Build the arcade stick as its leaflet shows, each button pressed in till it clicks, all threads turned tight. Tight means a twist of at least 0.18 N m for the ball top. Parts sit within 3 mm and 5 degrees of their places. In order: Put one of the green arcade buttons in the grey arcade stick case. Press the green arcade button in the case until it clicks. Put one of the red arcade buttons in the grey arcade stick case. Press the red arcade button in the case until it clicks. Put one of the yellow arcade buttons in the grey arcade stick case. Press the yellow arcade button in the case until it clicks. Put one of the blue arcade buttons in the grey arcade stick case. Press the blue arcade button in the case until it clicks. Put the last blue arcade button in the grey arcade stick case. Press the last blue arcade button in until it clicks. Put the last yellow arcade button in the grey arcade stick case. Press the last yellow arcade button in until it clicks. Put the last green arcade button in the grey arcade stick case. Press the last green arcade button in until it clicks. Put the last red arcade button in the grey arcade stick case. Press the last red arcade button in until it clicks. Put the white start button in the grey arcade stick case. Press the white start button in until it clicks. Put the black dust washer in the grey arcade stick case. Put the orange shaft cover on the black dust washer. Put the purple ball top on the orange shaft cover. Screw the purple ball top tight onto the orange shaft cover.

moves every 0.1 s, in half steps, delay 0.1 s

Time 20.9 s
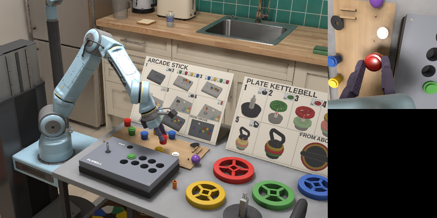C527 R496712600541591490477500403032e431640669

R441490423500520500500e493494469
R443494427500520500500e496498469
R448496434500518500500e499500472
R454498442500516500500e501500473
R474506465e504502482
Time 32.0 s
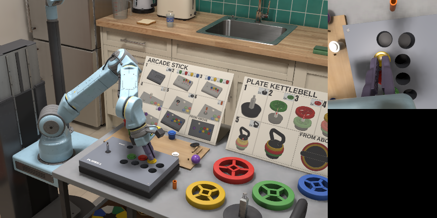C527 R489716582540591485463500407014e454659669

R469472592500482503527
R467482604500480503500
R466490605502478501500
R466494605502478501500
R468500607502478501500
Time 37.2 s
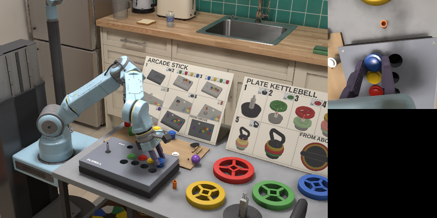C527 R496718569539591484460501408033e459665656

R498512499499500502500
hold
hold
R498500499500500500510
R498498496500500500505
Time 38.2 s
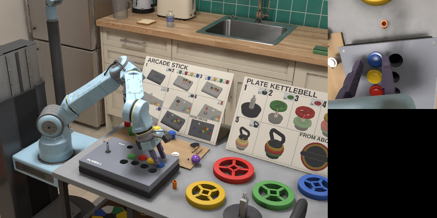C527 R497716569538591484460500408031e459665657

R507504508
R502508504
R502514501
R502518501
R502522501
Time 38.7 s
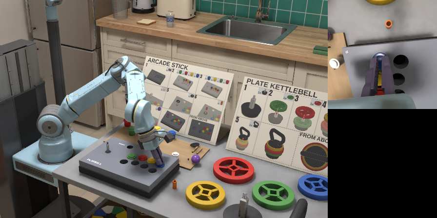C527 R497718571539591483460500408007e459666658

hold
hold
R502512520500498503504
R504502544500494503520
R508496577502486504500
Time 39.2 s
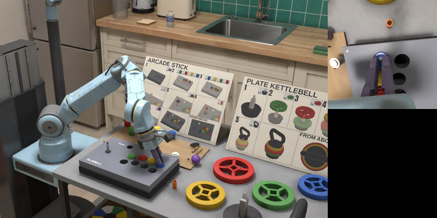C527 R498718574539590483461500408019e459665662

R510492594502480504521
R506490596502478501500e470466565
R508494600502478501500e464466566
R508496597502480501500
R509498599502478501500
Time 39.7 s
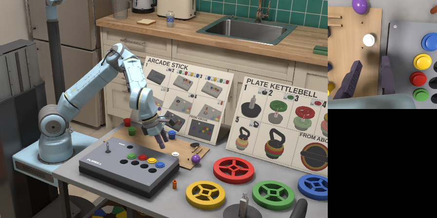C527 R500716601540591492480500402040e451657680

R508498600502478501500
R508498597500478500500
R508500600500478500500
R506500596501480498500
R505502578501484498500
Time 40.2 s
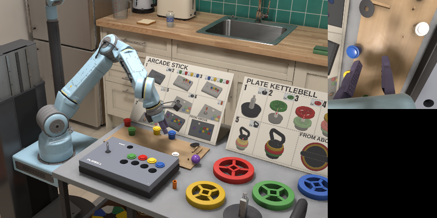C527 R502715628541591500501500400040e441653697

R504502554500488500500
R505502529
R503500510500498500500
R500500500
hold
R503504500
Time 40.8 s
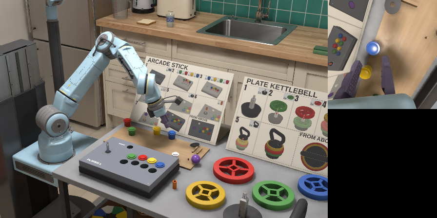C527 R503716636541591502506500400040e438653702

R512524501e511508496
R520546503
R522552504
R519546505500500500497
R512526504
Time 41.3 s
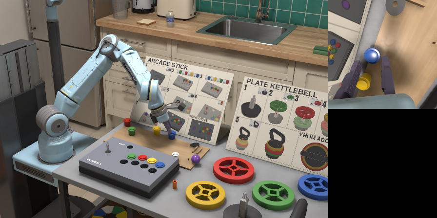C527 R507725637541591502506500400040e444658702

R504508505
hold
hold
R502500501500500500487
hold
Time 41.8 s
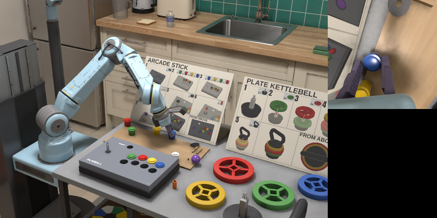C527 R508727637541591503506500400035e444659702

hold
hold
hold
hold
R498480499
R496460495
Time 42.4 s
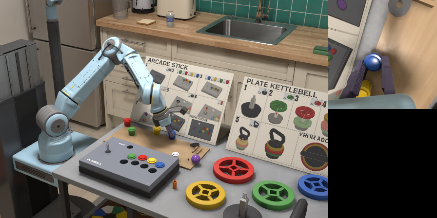C527 R508726637541591503506500400033e444659702

R478454470
R461462442
R447468421501502498500
R444478416
R442482412500502500500
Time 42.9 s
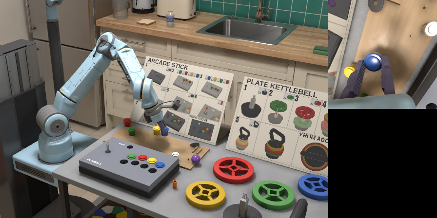C527 R497716621542591502505500400033e440650691

R442484415500502503500e489472433
R441486413e488474430
R440486410500502500500e490480431
R441488413500504500500e493484431
R441490413
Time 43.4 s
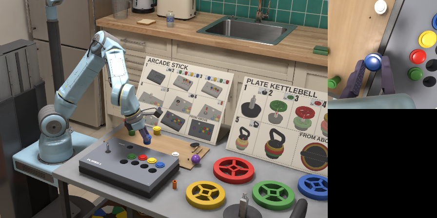C527 R481712597541591502503500400033e437644672

R440490410500502500500
R444492413500502500500
R446496420
R453502430500502500500
R472510458
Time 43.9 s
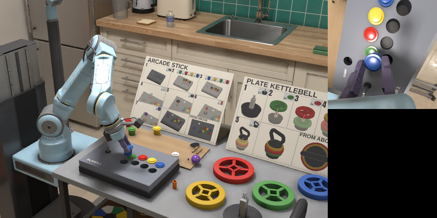C527 R466710575542591501502501400033e436643653

R491514485
R500510500
Re494498501
hold
hold
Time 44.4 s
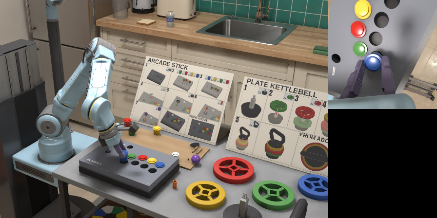C527 R465712573542591501502500400033e436644651

R500504500
R499510502
R499522502
R499528502
R500526500
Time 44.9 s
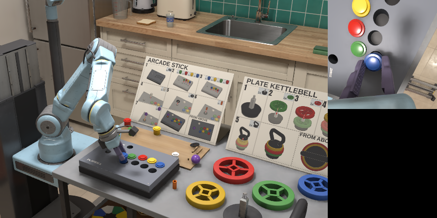C527 R465716573542591501502501400033e438645650

R500522500
hold
hold
hold
R500500497500500500510
R500498497500500500505
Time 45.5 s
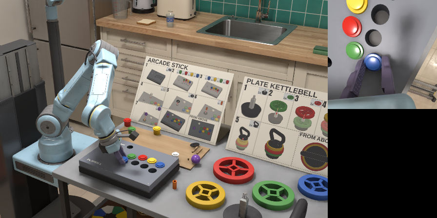C527 R465719573542591501501501400033e439646650

R500488497
R500478500
R503484510
R506494518500500500471
R506500515
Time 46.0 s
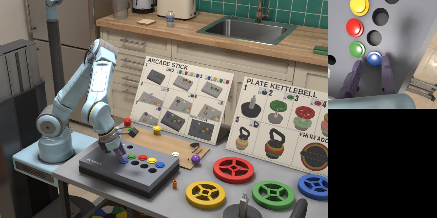C527 R465716574541591501502500400036e438645652

R503504510
R502510504
R502514501
R500516500
R499520502
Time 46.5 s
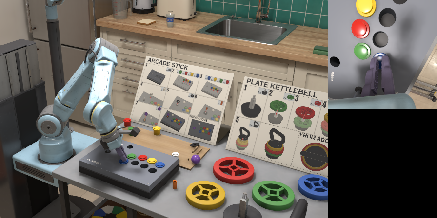C527 R466717576542591501501500400007e439645653

R500520500
hold
hold
R502498507500500503504e491492508
R506474518500500503521
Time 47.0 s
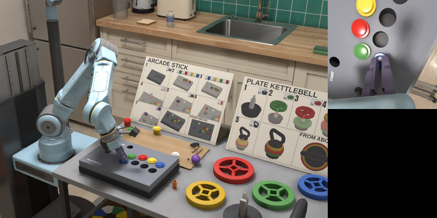C527 R466717576542591501501501400008e438645653

R514456547499498502500
R522454570499496502525
R528468585500496500500
R531484590500496500500
R533496594500496500500
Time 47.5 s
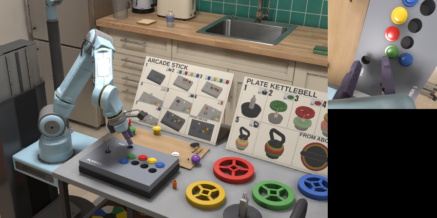C527 R472708596541591502504500400041e431640671

R531504593500496500500e479496572
R531510593500496500500
R532514596500496500500
R531518593500496500500
R531518593502496501500
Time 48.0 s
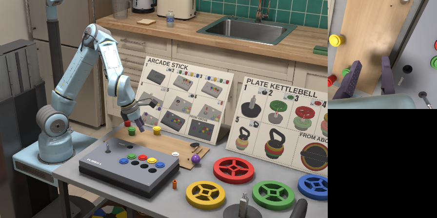C527 R481711622541591503508500400041e427641691

R530520592502496501500
R528522588500496500500
R525520572
R518516552500498500500
R509508527
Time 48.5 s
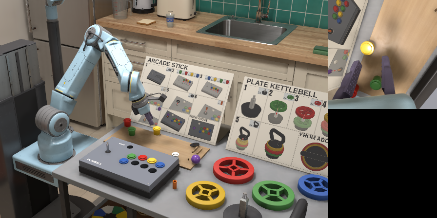C527 R488716643541591504511500401041e426647707

R503502510
hold
hold
R509524502
R518546506
R521550506
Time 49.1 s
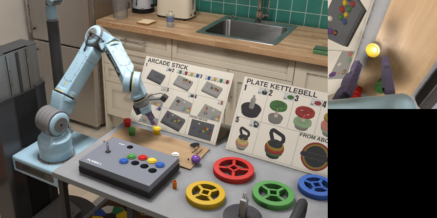C527 R490720644541591505511500401041e429650709

R518540504500500500497
R510522503
R504508505
R499500504
hold
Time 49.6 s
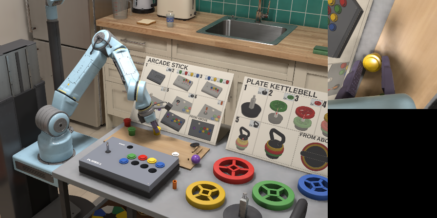C527 R493727646540591505511500401038e433653710

hold
R500500500500500500486
hold
hold
hold
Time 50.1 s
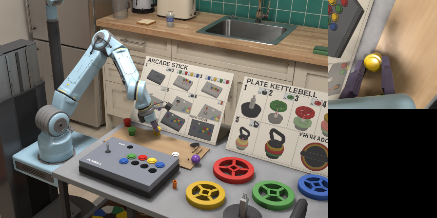C527 R493727646541591505511500401033e433653710

hold
hold
R498478499
R498458493
R491454465500502500500
R484462432500508500500
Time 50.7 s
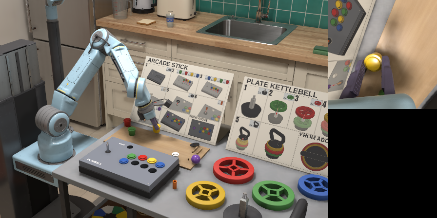C527 R492721645541591505511500401032e431650707

R479470410500512500500e510476439
R477478403500512500500
R475482399500512500500
R474484396500514500500
R475486399499514502500
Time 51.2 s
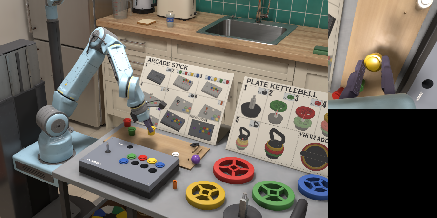C527 R486714619541591500500500400032e435645689

R476486400499514502500
R475488399500514500500
R475490399498514499500
R476490398498512499500
R476492398500512500500
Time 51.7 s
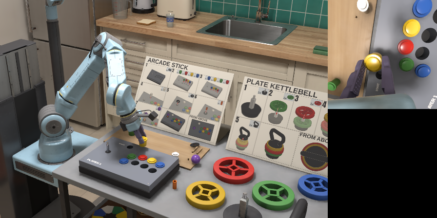C527 R479711591540591495487500401032e441647669

R475496405500512500500
R479502420498512499500e510512435
R488510453
R497514485
R502510501
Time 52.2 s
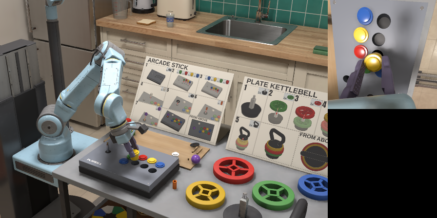C527 R474711571540591491478500402032e444650655

hold
hold
R500506503
R500512503
R502520501
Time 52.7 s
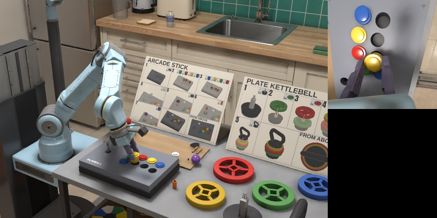C527 R474713572540591491478500402032e445650655

R500524500
R499522502
R500516500
R500508500
hold
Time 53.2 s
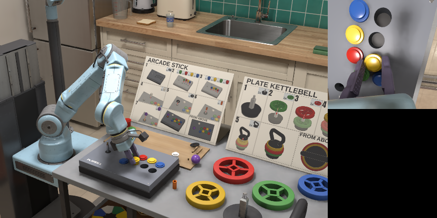C527 R474718572540591491478500402032e447652655

hold
hold
R498500499500500500510
R500498497500500500505
R500492497
R502486501
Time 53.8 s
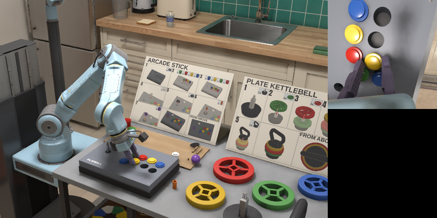C527 R474718571540591491478500402038e447652655

R504488508
R509496515500500500471
R509502515
R505504509
R502510504
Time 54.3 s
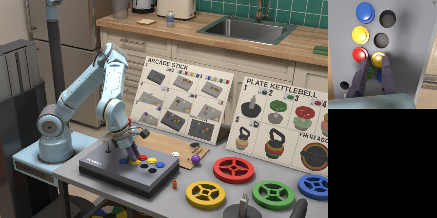C527 R476716574540591491478500402012e447652658

R502516501
R500518500
R500520500
hold
R500522500
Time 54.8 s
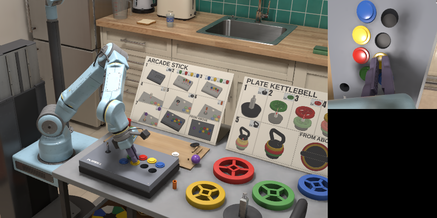C527 R476717574541591491478500402007e447652658

hold
hold
R497500513500498503506
R494478533500496503523
R487466566500492503500
R480468591500490503520e445454574
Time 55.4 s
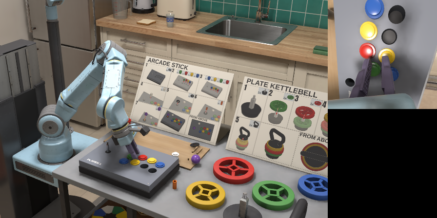C527 R474714582540591492482500402030e443648664

R479482602502488501500
R476494606502488501500
R478502607502488501500
R477506611500488500500
R476508606500488500500
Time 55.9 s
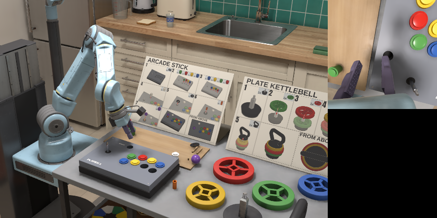C527 R468712611540591497493500400040e427640687

R476510608502488501500
R478514607500488503500
R479516602502488501500
R481514586502488501500
R486510563500492500500
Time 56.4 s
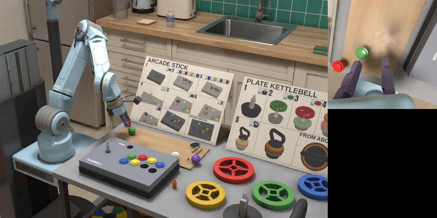C527 R462715638540592502504500400040e414642709

R494506533500496500500
hold
R500502500
hold
R502504501
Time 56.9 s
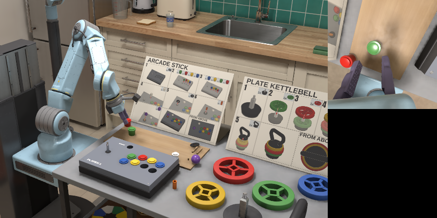C527 R461716643540592502506500400040e411643713

R512522501
R520544500
R523552500e545518494
R520544500500500500497e540518498
R513526503
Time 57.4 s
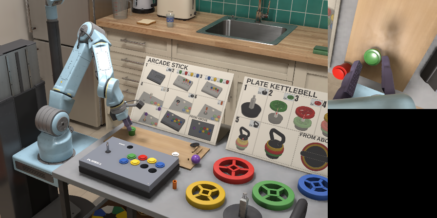C527 R466726643540592502506500400039e420646712

R504508505
hold
hold
hold
R500500500500500500486
hold
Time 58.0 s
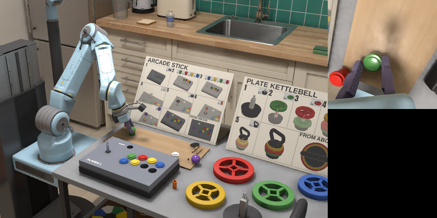C527 R466727644540592503506500400037e420647712

hold
hold
hold
hold
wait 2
R500478500
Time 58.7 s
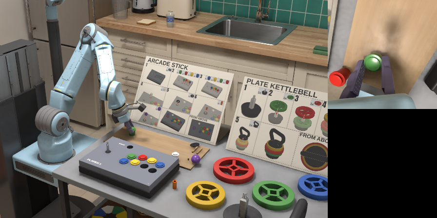C527 R466727644540592502506500400032e420647712

R501458493
R508452463
R517460429500502500500
R523466406
R523472399500502500500
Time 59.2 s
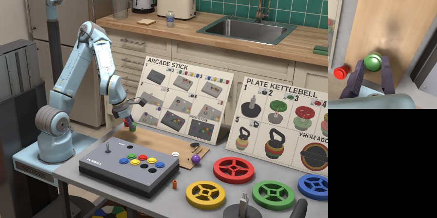C527 R469717633540592502505500400032e421641701

R524476394
R524480394498502499500
R524482394
R524484394500502500500
R525486393500504500500
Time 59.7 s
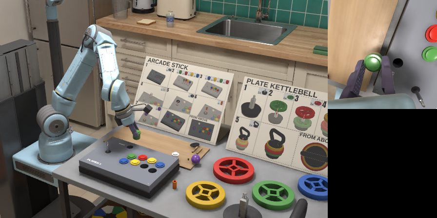C527 R475711604540592502504500400032e433641675

R525488393
R524490394498502499500
R523494396
R522504403498502499500
R518514418
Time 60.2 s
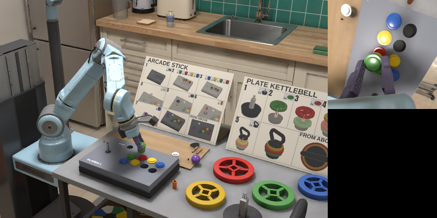C527 R482709575539592501502500400032e444650651

R513518454
R505516486
R502508501
hold
hold
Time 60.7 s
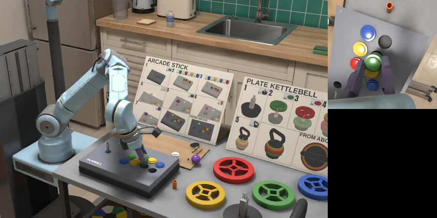C527 R484712567540592500501500400032e447654646

hold
R499506502
R499514502
R499522502
R500528500
R500526500
